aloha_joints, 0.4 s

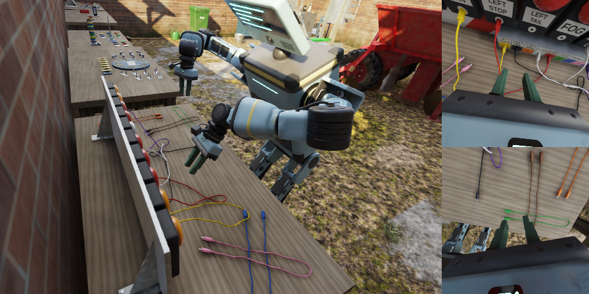R joints 150 73 -114 130 -79 88 -149, 380 -323 226, 8 2 -100, 41 -91 2, 32. L joints 133 39 -115 117 -118 66 -93, 548 163 171, 55 -1 -83, -1 -100 1, 32. Torso joints 425. Base. Camera 791 727 686, -44 -70 -57, -88 47 9
[2.329, 0.677, -2.006, 2.049, -2.062, 1.152, -1.623, 0.29, 2.622, 1.277, -1.994, 2.277, -1.382, 1.536, -2.605, 0.29, 0.425, 0.000, 0.000, 0.000]

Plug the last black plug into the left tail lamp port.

[2.329, 0.672, -2.005, 2.047, -2.060, 1.154, -1.622, 0.29, 2.621, 1.281, -1.995, 2.275, -1.384, 1.536, -2.610, 0.29, 0.425, 0.000, -0.027, 0.000]
